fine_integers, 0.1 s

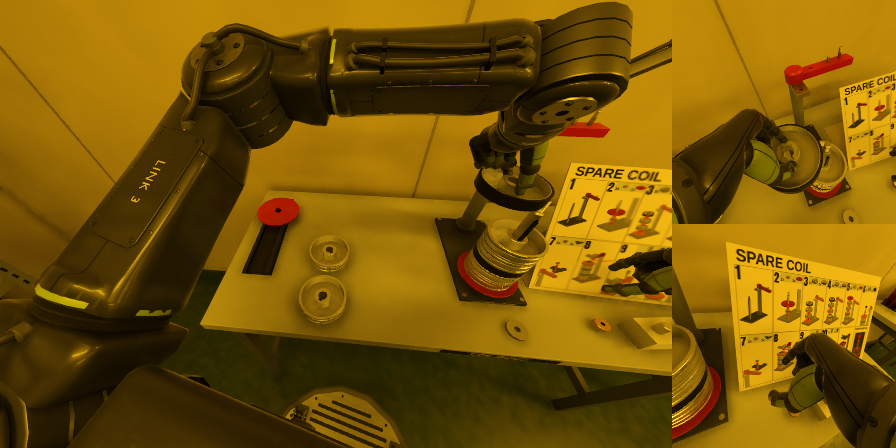R 477 -422 134, 27 31 -91, 88 -47 10, 29, tips 15 16 124, 15 77 126, 6 43 74, -10 41 66, -22 40 59. L 487 -167 300, 9 -42 -90, -98 -21 0, 17, tips 15 -24 124, 16 -68 125, 7 -45 63, -10 -42 56, -22 -42 50. Base. Head 17 45. Camera 99 21 514, 67 21 -71, 30 -95 0
47716,-42231,13426,-25221,-15443,-6003,2891,1502,1630,12446,1491,7709,12562,646,4334,7400,-980,4060,6644,-2179,3951,5913,48702,-16735,30039,21981,-17721,4951,1722,1497,-2431,12398,1560,-6847,12536,651,-4459,6292,-1042,-4236,5584,-2203,-4160,5049,0,0,0,3016,7916

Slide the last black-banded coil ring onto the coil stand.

47711,-42231,13429,-25218,-15444,-6007,2865,1525,1620,12440,1493,7702,12564,647,4337,7323,-981,4063,6658,-2164,3951,5916,48710,-16720,30111,21962,-17745,4967,229,1726,-4450,11840,1826,-4778,11918,653,-4461,6283,-1066,-4244,5574,-2160,-4161,5034,7,-14,0,3016,7916
